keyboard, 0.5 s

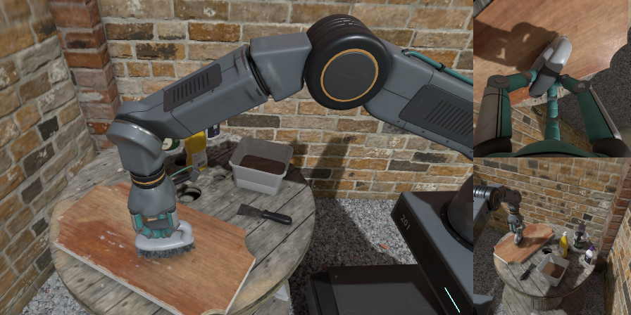R -146 528 410, 0 100 0, 10 0 -100, 14, tips 0 -32 146, 6 3 145, -5 3 145. Camera 646, 2 62 78, 100 -3 0

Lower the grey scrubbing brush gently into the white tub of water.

> d50 r56 w67 e16 z3
